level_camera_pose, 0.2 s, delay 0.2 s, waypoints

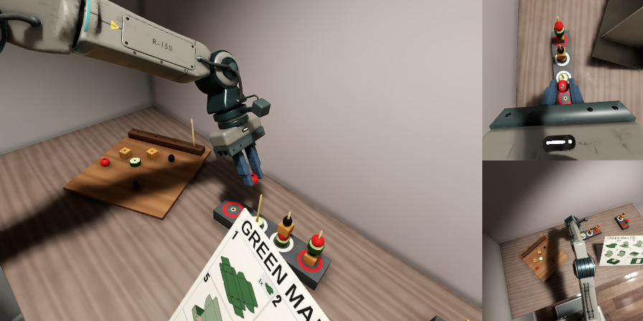R 54 379 440, 39 87 -31, -63 0 -78, 24. Base. Camera 547, 5 61 79, 100 -8 0
R514595360539587469437500422024 B500500500

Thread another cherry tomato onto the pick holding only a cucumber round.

R515595359539587469437500422020
